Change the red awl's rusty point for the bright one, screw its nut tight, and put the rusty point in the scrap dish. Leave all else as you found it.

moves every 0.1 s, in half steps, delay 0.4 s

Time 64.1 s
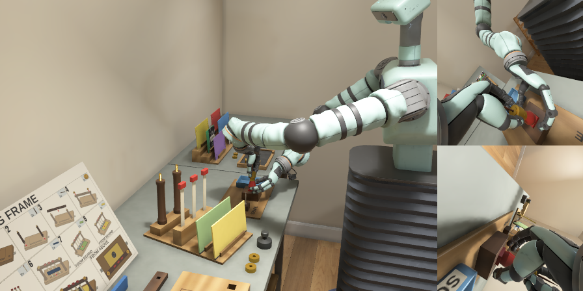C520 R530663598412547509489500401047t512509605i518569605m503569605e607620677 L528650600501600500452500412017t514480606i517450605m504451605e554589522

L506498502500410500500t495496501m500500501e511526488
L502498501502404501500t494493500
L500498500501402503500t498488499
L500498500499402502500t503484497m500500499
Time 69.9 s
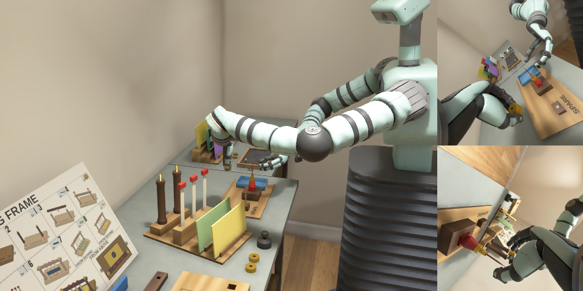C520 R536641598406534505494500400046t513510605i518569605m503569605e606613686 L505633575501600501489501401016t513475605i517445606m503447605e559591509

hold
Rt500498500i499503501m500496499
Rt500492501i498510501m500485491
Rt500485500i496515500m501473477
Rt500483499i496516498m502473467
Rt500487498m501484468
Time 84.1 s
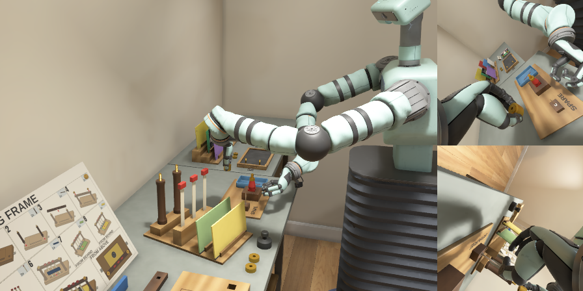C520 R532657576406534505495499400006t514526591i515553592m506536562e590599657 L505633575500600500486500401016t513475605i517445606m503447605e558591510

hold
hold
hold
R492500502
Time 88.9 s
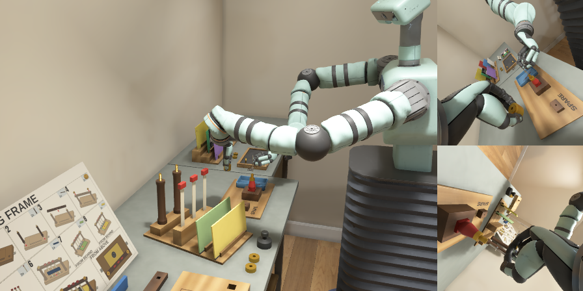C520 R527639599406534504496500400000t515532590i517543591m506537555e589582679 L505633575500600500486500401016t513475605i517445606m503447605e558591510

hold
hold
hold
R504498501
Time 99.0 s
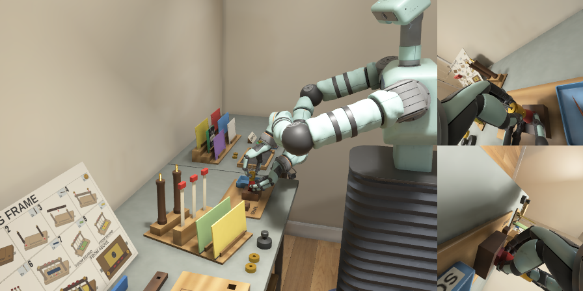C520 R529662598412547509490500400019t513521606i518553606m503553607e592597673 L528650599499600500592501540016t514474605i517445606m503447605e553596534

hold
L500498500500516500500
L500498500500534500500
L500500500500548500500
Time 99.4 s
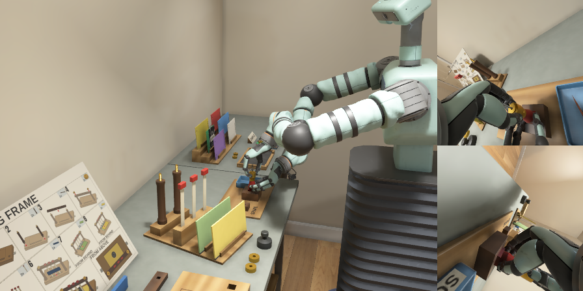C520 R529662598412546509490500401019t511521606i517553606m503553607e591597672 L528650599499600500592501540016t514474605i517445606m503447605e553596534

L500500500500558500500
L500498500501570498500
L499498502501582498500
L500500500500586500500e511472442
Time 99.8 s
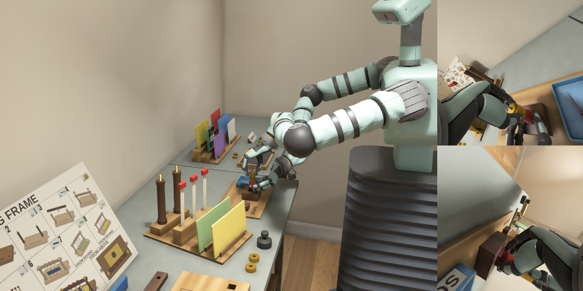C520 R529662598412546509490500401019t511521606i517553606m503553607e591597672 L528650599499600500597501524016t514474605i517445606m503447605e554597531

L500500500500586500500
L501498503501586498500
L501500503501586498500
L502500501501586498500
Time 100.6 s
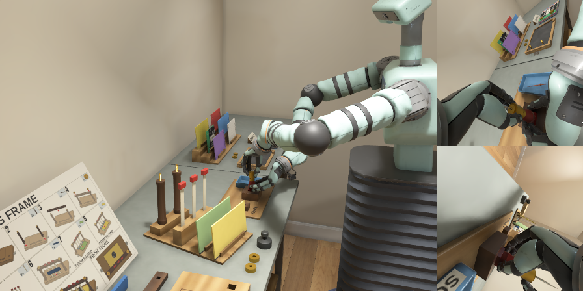C520 R529662598412546509490500401019t511521606i517553606m503553607e591597672 L528650599499600500556500417016t514474605i516445606m503447605e557587510

L503498502501586498500t499491498m500499500
L503498502501580498500t499487497
L502498501500566500500t500484496
L502498501497540501500
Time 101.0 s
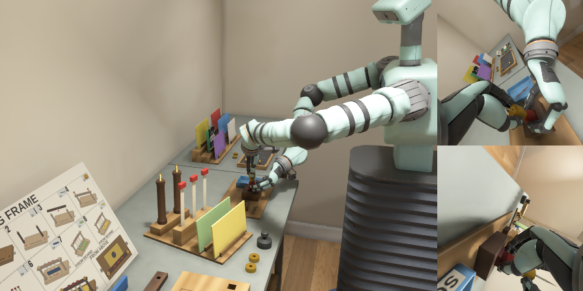C520 R529662598412546509490500401019t511521606i517553606m503553607e591597672 L527650599499600500495500400017t512479605i517449606m503450605e555584513

Lt501497500
Lt502495500
L502498501t503493500
L502498501500500500500t502492499i500507498
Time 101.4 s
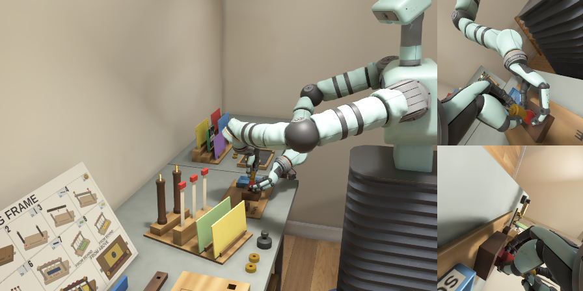C520 R529662598412546509490500401019t511521606i517553606m503553607e591597672 L527650599500600501445501417016t512477605i517448606m503449605e553590523

L500496500500496500500t500497499i500502499
L501494498500486500500t499500499i500499500
L501494498500464500500t499501499i500499500m500498500
L500496500500442500500t500502500i500498500m500497500
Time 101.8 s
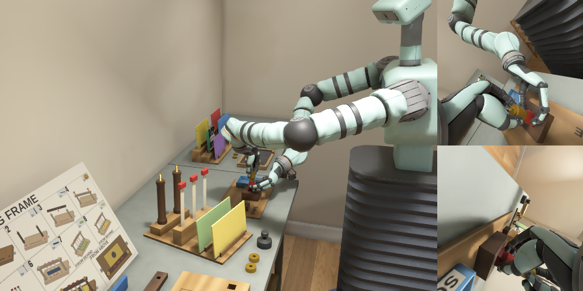C520 R529662598412546509490500401019t511521606i517553606m503553607e591597672 L527650599500600500443500418018t513479606i517449606m503449605e553590525

L500498500500420500500t500503500i500498500m500496500e508470452
L501500498498404499500t501505500i500493500m500493500
L503498499500406500500t501506499i500490499m500491500
L505496503502414501500t501502499i500492499e504488483
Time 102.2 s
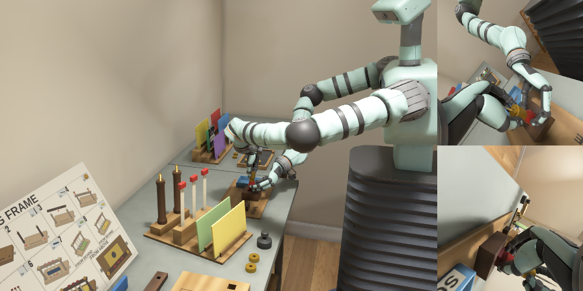C520 R529662598412546509490500401019t511521606i517553606m503553607e591597672 L527649599500600500460500408020t512480605i517446606m503448605e554589521

L503498502500414500500i501497500e511532488
L499498502500406500500t500499500i501500500m500499500
L496496502502398501500
L496496502501396503500
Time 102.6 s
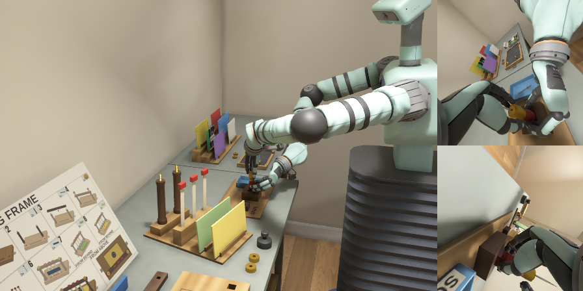C520 R529662598412546509490500401019t511521606i517553606m503553607e591597672 L528649599500600499526499404034t512485605i517438605m503439605e555580512

L499498502499394502500
L499498502499394502500
L499498502497400501500e485520582
L500498500497410501500
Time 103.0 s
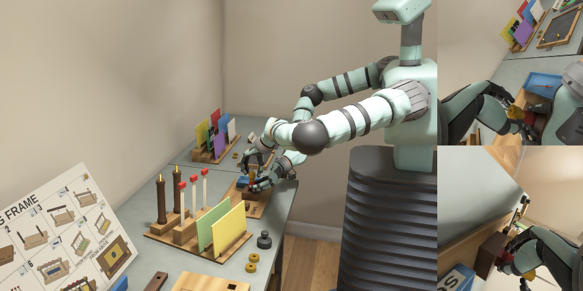C520 R529662598412546509490500401019t511521606i517553606m503553607e591597672 L528649599501600500584499445035t513484604i518437605m503437605e556588513

L500498500496432502500
R502506501501500498500 L502498501497468501500
hold
Rt503506498 L501498498
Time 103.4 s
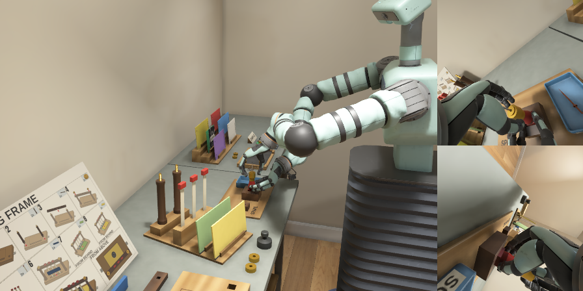C520 R529662598412546509490500401019t511521606i517553606m503553607e591597672 L527649599500600501598499519035t513484604i518437605m503437605e554594527

Rt504509497
Rt505514494
Rt505521492
Rt506527490 L501498503
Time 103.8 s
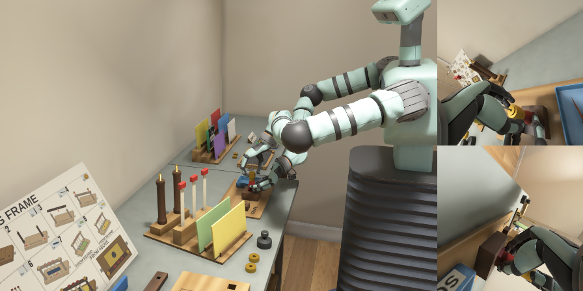C520 R529662598412546509490500401019t511521606i517553606m503553607e591597672 L527649599500600500592500540035t513484604i518437605m503437605e553595535

Rt505531490
L500498500
hold
R502506501 L500498500500498500500
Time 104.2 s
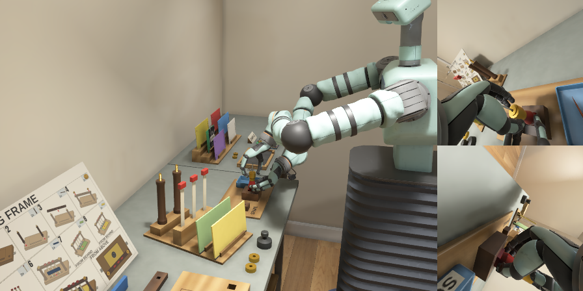C520 R529662598412546509490500401019t513519604i517551605m503551606e591597672 L527649599500600500592500540035t513484604i518437605m503437605e553595535

Lt500496500i500505500m500505500
Lt500490500i500510500m500511500
Lt500491500i500510500
Li500507500m500507500
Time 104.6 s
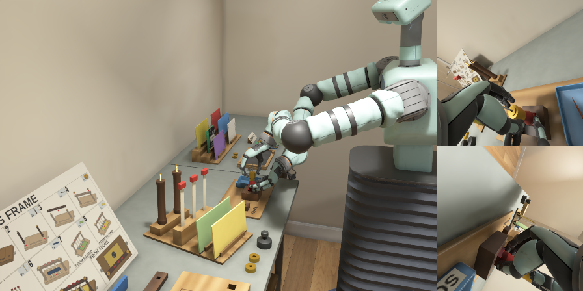C520 R529662598412546509490500401019t514521604i517552606m503552607e591597672 L527649599500600500592500540035t513484604i518437605m503437605e553595535

Lt500493500
Lt500490499i500504500m500503500
Lt500487498i500506499m501504499
Lt500486496i499507498m501506497
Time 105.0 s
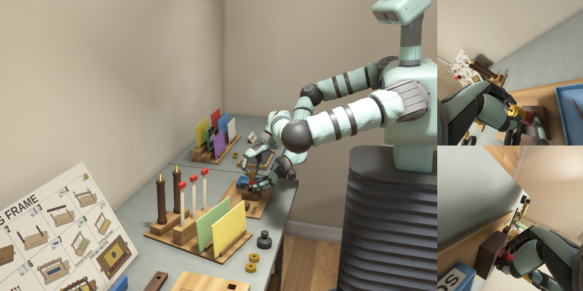C520 R529662598412546509490500401019t514521604i517552606m503553607e591597672 L527649599500600500591500541019t513478605i518446605m503447606e553595535

Lt500484494i499508497m501507496
Lt500486494i499509496m500507495
Lt500485494i499510496m500508495
hold
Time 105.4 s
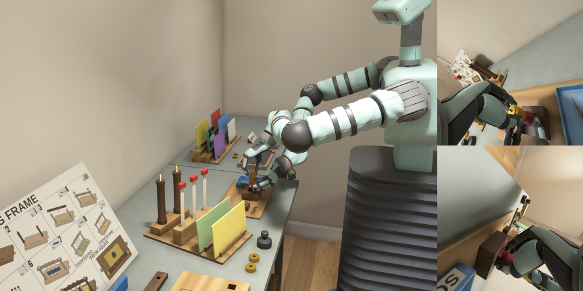C520 R529662598412546509490500401019t514522604i517553606m503553607e591597672 L527649599500600500591500541017t513477606i518448606m504447606e553595535

hold
hold
hold
L503496499
hold
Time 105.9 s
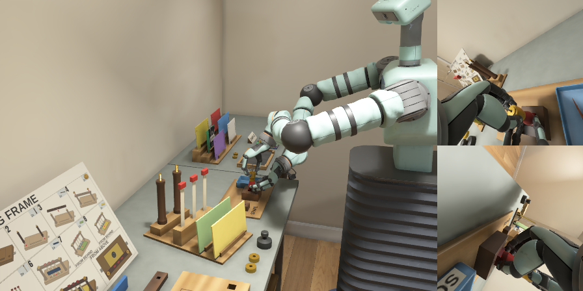C520 R529662598412546509490500401019t514522604i517553606m503553607e591597672 L527650599500600500591500541016t513477604i517449605m504449604e553595535

L501496498
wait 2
L503496499500528500500
L503496499500558500500
L503496499500582500500
L503496499500598500500e511480423
L503496499500606500500
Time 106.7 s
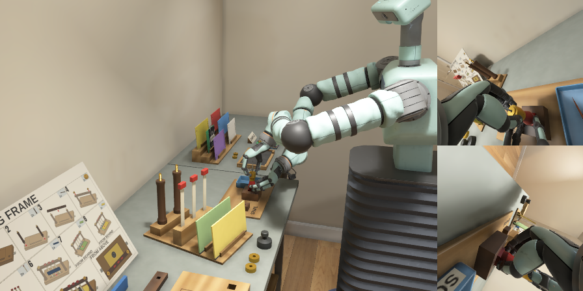C520 R529662598412546509490500401019t514522604i517553606m503553607e591597672 L527650599500600500593500538016t513477604i517449605m504449604e553595535

L503496499500608500500
L504496498501608498500
L502496497501606498500
L501496498503598499500t500496501i501501501m500501502
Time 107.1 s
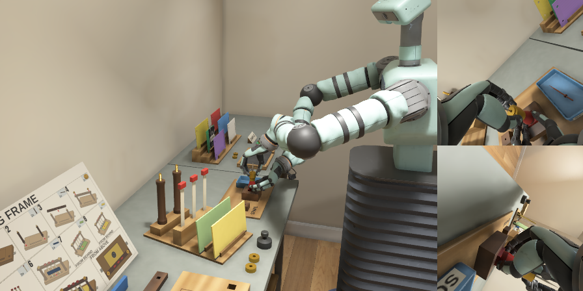C520 R529662598412546509490500401019t514522604i517553606m503553607e591597672 L528650599500600499597500475016t513477604i517449605m504449604e555594522

L498496499503590499500t500495501m500501503
L497496498500592500500t500492500i502502500m500502502
L498498499500598500500t500491499i501505498m500505500
L502498501503604499500t500490498i500507497m500507498
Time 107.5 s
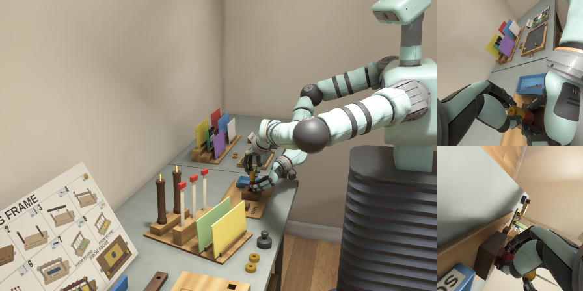C520 R529662598412546509490500401019t514522604i517553606m503553607e591597672 L528650599500600499549499413016t513477604i517448605m504448604e556586511

L503498499503606499500t499489496i498508496m500508496
L500498500501606498500
L500498500498606499500
L502496501499606502500t500498499i499501501e486494609
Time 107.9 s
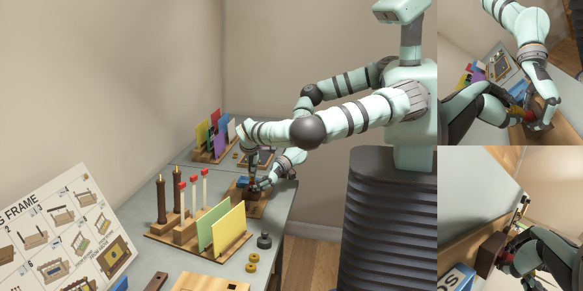C520 R529662598412546509490500401019t514522604i517553606m503553607e591597672 L528649599499600499479499402016t513476606i519447606m503447608e555585514

L500496500499606502500t500496498i499502501
L500496500499606502500t500494498i499504501
L500496500499606502500t499491497
L500496500498606503500t498488497i500505499
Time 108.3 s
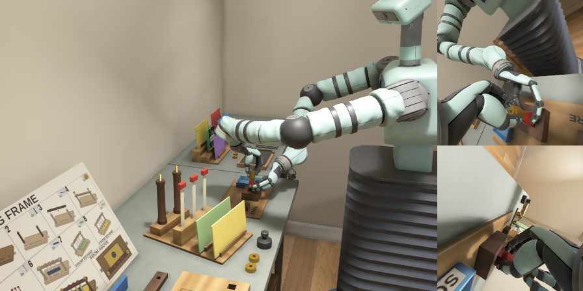C520 R529662598412546509490500401019t514522604i517553606m503553607e591597672 L528650598501600501415501448016t513477605i518448605m503448607e552590532

L500498500498606503500t497485497i501505498
L499496502498606503500
L499496502498606503500e501482520
L500496500498606503500e493470503
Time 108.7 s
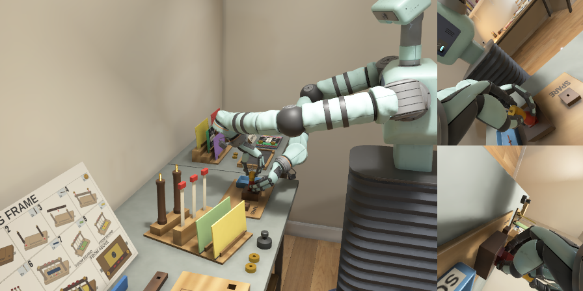C520 R529662598412546509490500401019t514522604i517553606m503553607e591597672 L528650598501600502403501525016t514478604i517448607m503449606e552589553

L500496500499606502500e492480487
L500498500499604502500e492498473
L500498500499606502500
L500498500499600502500
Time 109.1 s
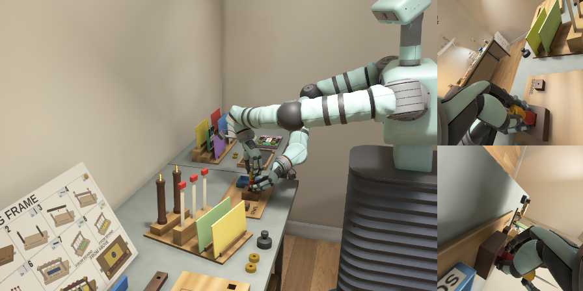C520 R529662598412546509490500401019t514522604i517553606m503553607e591597672 L527649599501600501451500587016t513476605i519448606m503448606e553587561

L500498500501586503500
L500498500501558503500
L498496499501526503500
hold
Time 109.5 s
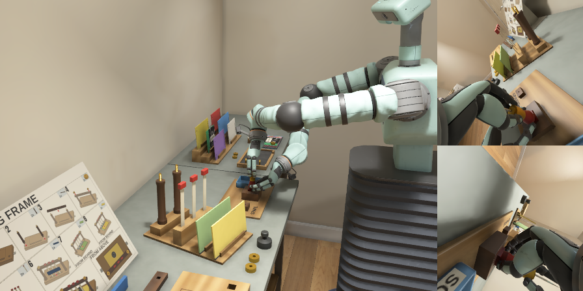C520 R529662598412546509490500401018t514522604i517553606m503553607e591597672 L527650599501600499528500596016t513476605i519448606m503448606e551586555

L500498500
Lt500498499i499501499
L503496499500496500500t500499500m500503499
L503496499500492500500t500499500i501500500m500499500
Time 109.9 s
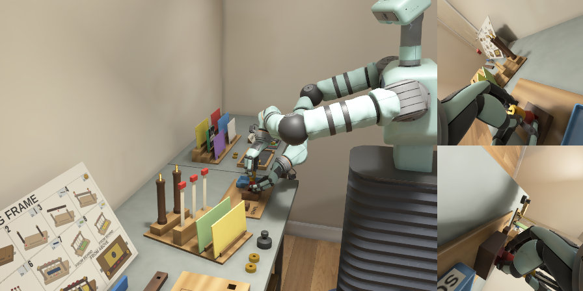C520 R529662598412546509490500401019t514522604i517553606m503553607e591597672 L527649599500600499560500580016t513476605i519448606m503448606e552593546

L502496501500474500500t500499500i501499500
L502498501500452500500t500501500i500498500m500498500
L502498501500428500500i500498500m500498500
L503496499500408500500t500503500i500497500m500497500
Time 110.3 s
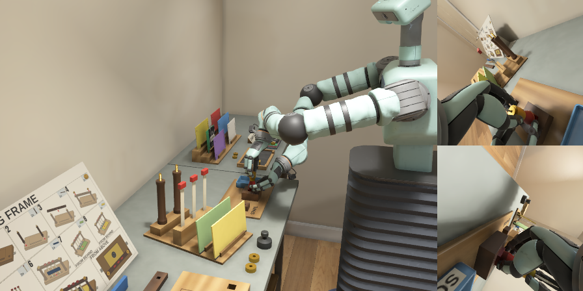C520 R529662598412546509490500401019t514522604i517553606m503553607e591597672 L527649599500600499558500581018t513478605i518447606m503448606e552593546

L501496498500400500500t500507499i499491499m500492499
L500496500500398500500m501492499
L500496500500396500500t500504499i499495499
L500496500500398500500t500501500
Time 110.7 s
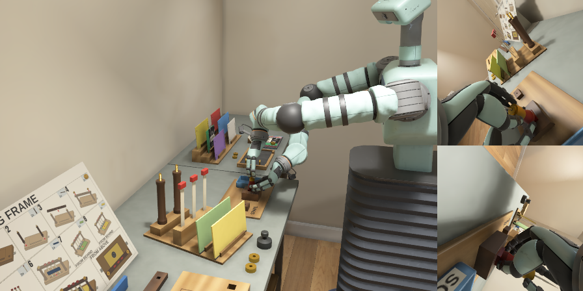C520 R529662598412546509490500401019t514522604i517553606m503553607e591597672 L528650599501600500518500598021t513479605i519444606m503445607e551587554

L501496498500398500500
L501498498500398500500e497522476
L501500498500398500500m500501500e497540452
L502500497500398500500e495544429
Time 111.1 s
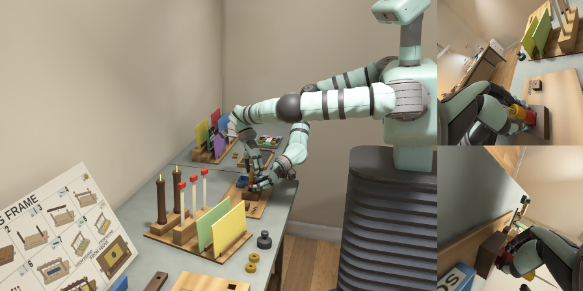C520 R529662598412546509490500401019t514522604i517553606m503553607e591597672 L527649599500600500442500582035t513485604i518437605m503437606e553582563

L502498497500396500500e496538413
L499498497500396500500
L499496497502398501500
L501498498502398501500
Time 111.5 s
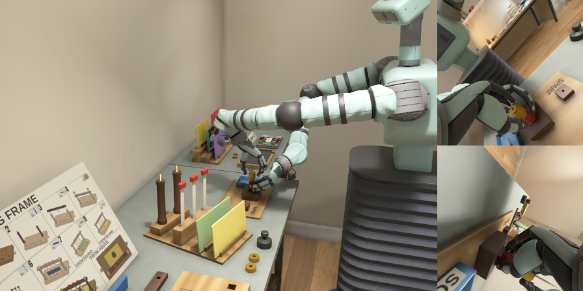C520 R529662598412546509490500401019t514522604i517553606m503553607e591597672 L527649599500600500401500517035t513485605i518437605m504437606e552586557

L503498499502396501500
L503498499502396501500
L503500499502398501500
L503500499502398501500
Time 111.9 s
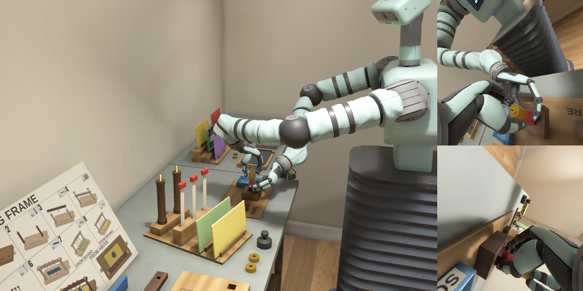C520 R529662598412546509490500401019t514522604i517553606m503553607e591597672 L527649599500600499419499441035t513485605i518437605m504438606e552592536

L503500499502400501500
L506498502502404501500
L507498505501406498500e512522489
L502498504501400498500e511548505
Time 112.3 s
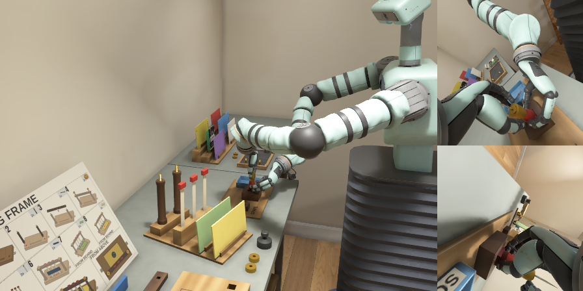C520 R529662598412546509490500401019t514522604i517553606m503553607e591597672 L527650599500600499486499401035t513484605i518437605m504438606e556591516

L499498502502394501500
L499496502501394503500
L499496502499396502500
L500498500497396501500
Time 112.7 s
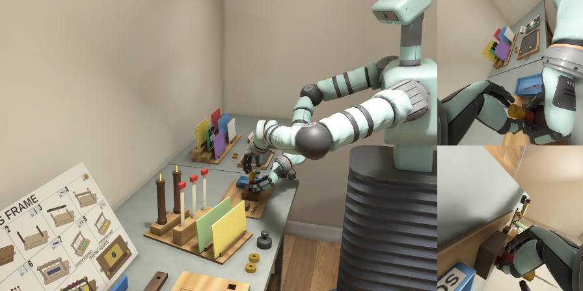C520 R529662598412546509490500401019t514522604i517553606m503553607e591597672 L528650599501600499556499417035t513484605i518437605m504438606e558589509

L500498500497400501500
L502498501496410502500
L502498501496434502500
L502498501497468501500
